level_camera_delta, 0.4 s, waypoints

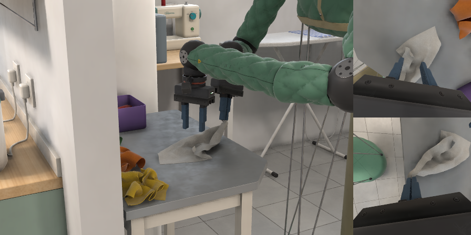R 147 491 1589, -12 93 -34, -77 -31 -56, 2. L 43 465 1418, -2 100 -2, -86 -1 51, 43. Base. Camera 560, 0 30 96, 100 2 0

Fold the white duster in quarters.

R500500500500500500499 L501510501502471502494 B500500500
